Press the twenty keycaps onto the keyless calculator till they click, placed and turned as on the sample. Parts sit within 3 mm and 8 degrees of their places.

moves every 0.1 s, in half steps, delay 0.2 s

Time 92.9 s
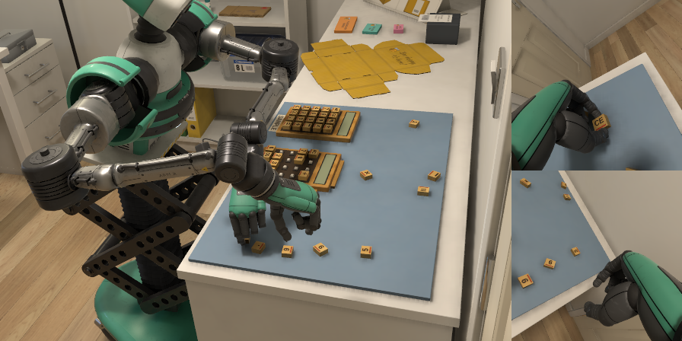C533 R504671464500600500597499526015t514526625i515568625m507544574r490540566l479539559e399635470 L476702503500600500513500599007t515469624i516437625m507456573r490460565l479461559e503648608

Lm500500497r500500497
L500496502500498500500m500500497r500500497l500500498
L507480511502490500500m500500497r500500497l500500498
L515460523506480499500
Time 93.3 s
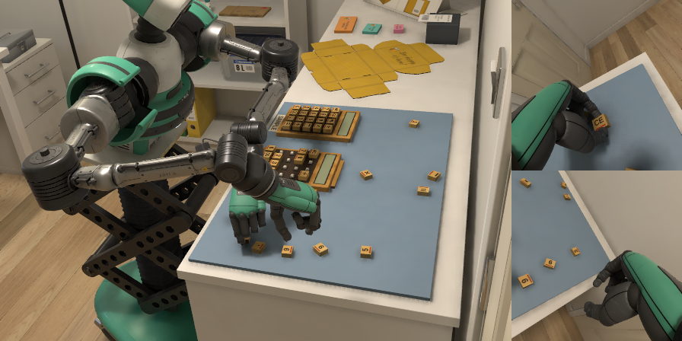C533 R504671464500600500597499526015t514526625i515568625m507544574r490540566l479539559e399635470 L476702503500600500513500599006t515468624i515437625m507456569r490460562l479460556e503648608

L531454544508468498500m500500497r500499497l500499498
L541460564510458500500
L556468584513450501500m500500497r500499498l500499498
L567474598515444503500
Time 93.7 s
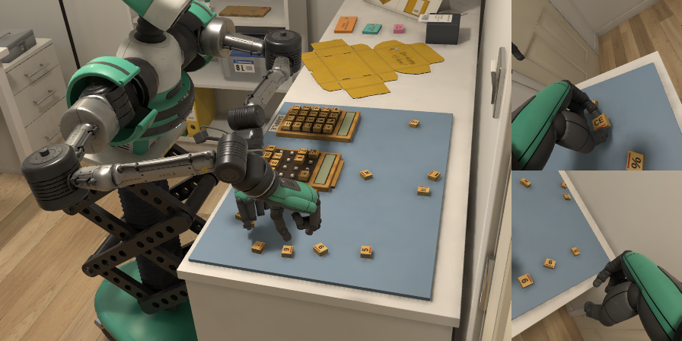C533 R504671464500600501597499526015t514526625i515568625m507544574r490540566l479539559e399635470 L481694510500600503495497600006t515468624i515437625m507456566r490460559l479460553e506643611

L576480610516438507500
L580486617516436509500m500499499r500499499l500499499e524478587
L581494621516434509500e518480590
L580500619514436509500e514486589
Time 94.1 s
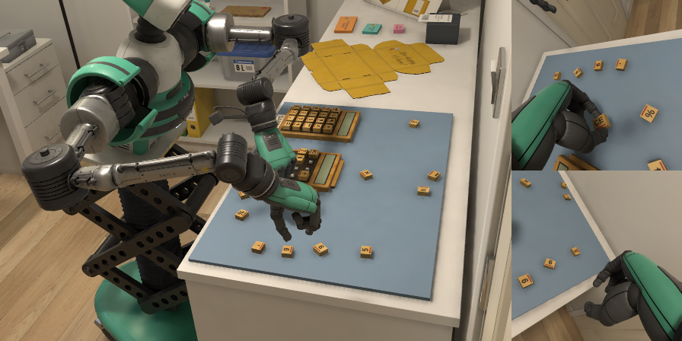C533 R504671464500600501597499526015t514526625i515568625m507544574r490540566l479539559e399635470 L495689531493599511456487589006t515468624i515437625m507456564r490459557l478459552e512639626

L575508612513438511500t502487496r499499499e509498584
L568512603513442511500e503502577
L559514587510450510500e498502564
L547520571508458508500e497506550
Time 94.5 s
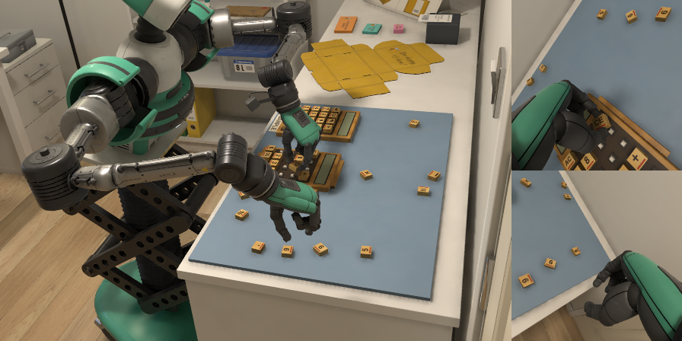C533 R504671464500600500597500526015t514526625i515568625m507544574r490540566l479539559e399635470 L510690555480597513423476559007t515468624i515437625m507455563r490458556l478458551e515636645

L531524548506468507500
L519524531503476505500
L509516514503486503500
hold
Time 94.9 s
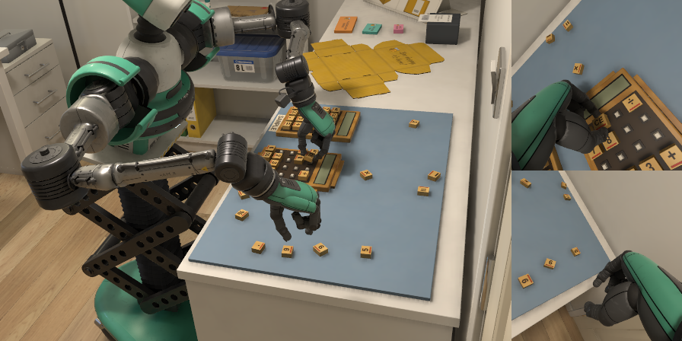C533 R504671464500600500597499526015t514526625i515568625m507544574r490540566l479539559e399635470 L518694568471595511411469534007t516468624i515437625m507455563r490458556l478458551e515637656

hold
hold
L500500500498502498500
L498502500496504499500t501490497i502509497
